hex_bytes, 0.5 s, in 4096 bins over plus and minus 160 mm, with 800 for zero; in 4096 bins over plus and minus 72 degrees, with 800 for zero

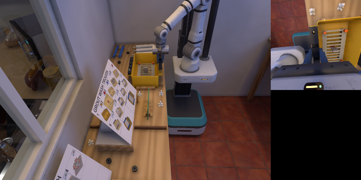R 122 785 1161, 0 100 0, -100 0 8, 23. Base. Camera 964, -5 67 74, 100 8 0

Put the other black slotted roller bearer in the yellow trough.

80780283B800800800FF9800800800
